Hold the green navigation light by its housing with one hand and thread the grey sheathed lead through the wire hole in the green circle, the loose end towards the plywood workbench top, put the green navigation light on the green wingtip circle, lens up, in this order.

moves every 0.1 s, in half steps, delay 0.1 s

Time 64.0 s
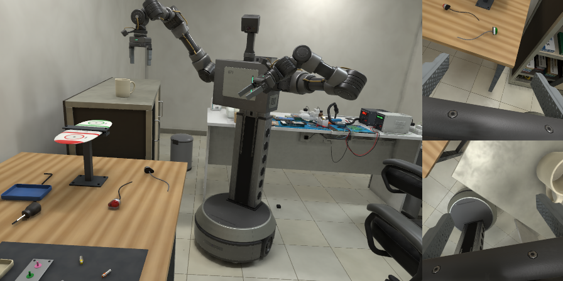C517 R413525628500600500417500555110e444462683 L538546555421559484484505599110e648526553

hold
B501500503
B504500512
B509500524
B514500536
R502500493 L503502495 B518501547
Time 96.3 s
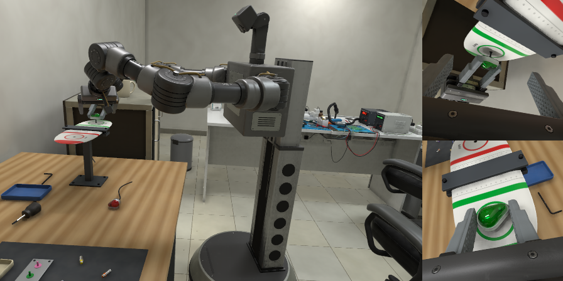C517 R389574535493555417400500508042e439534638 L399564515469570565410500457101e476530448

hold
hold
R500502500
R500506500502500498500
R502512500
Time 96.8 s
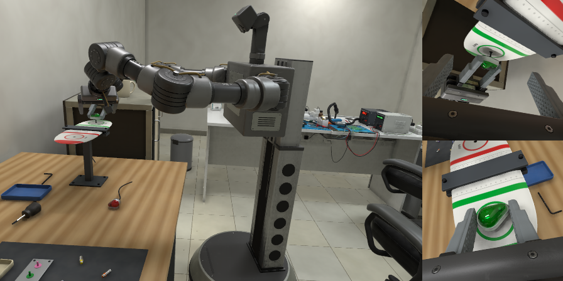C517 R389574535494556417400500508042e439534637 L399564515469570565410500457101e476530448

R502514500
R502514500
R500510500
R500508500
hold
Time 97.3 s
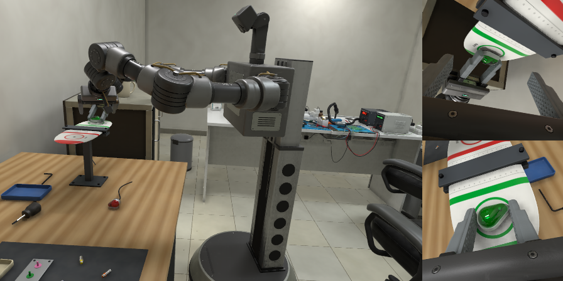C517 R389577534494556418400500508042e439536637 L399564515469570565410500457101e476530448

hold
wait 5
R502498502
hold
hold
R500500500
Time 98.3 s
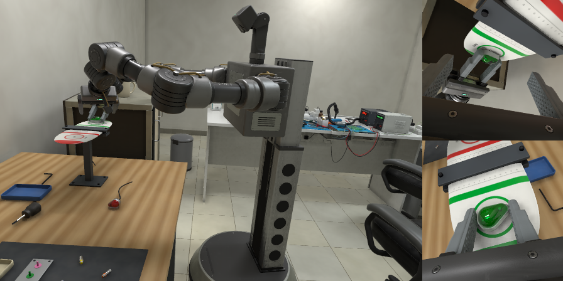C517 R389577535494556418400500508042e439536637 L399564514469570565410500457101e476530448

hold
hold
R500500500500498500522
hold
hold
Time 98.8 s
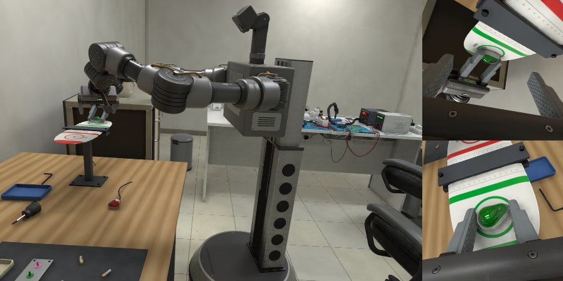C517 R389577535494556418400500507044e439536637 L399564515469570565410500457101e476530448

hold
hold
hold
hold
R501496504
R502488509
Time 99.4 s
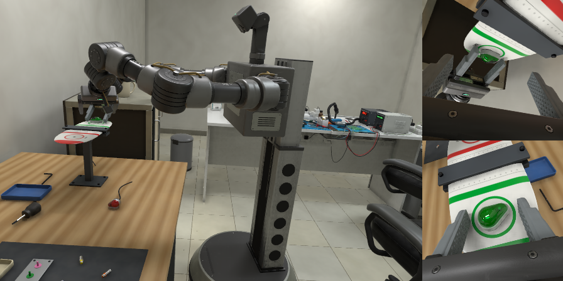C517 R389577535495556418400500507064e439536637 L399564515469570565410500457101e476530448

R503476517
R503464523
R503450535
R503438546
R503428554
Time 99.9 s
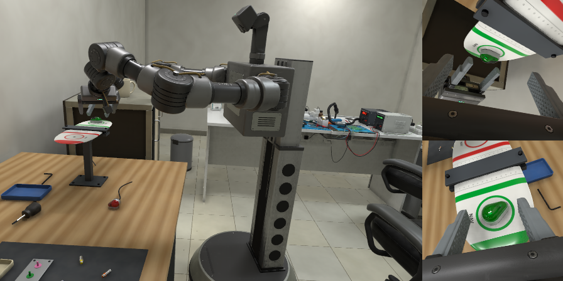C517 R390570540494556418400500507064e440531643 L399564515469570565410500457101e476530448

R507426558
R506436550
R505452536
R502476519
hold
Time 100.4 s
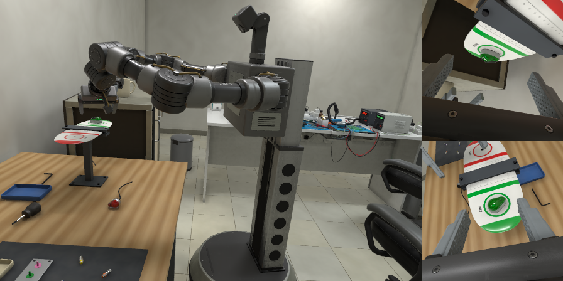C517 R391555552494556418400500507064e442523652 L399564515469570565410500457101e476530448

hold
hold
hold
hold
hold
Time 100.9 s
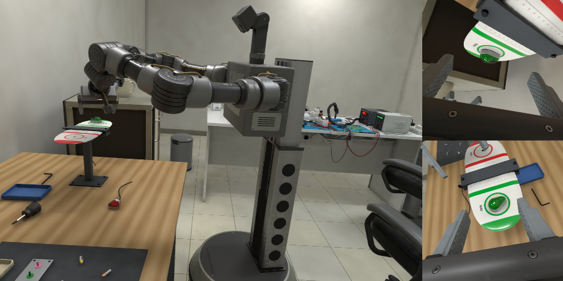C517 R390554552495556418400500507064e442523652 L399564515469570565410500457101e476530448

hold
hold
hold
hold
hold
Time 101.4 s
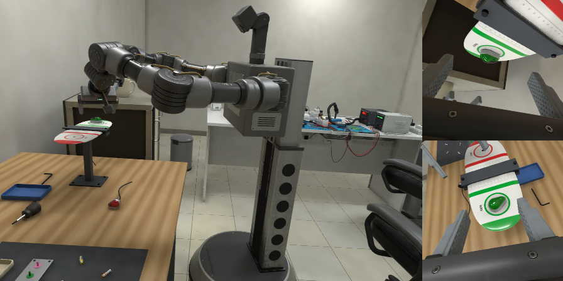C517 R390554552495556418400500507064e442523652 L399564515469570565410500457101e476530448

done
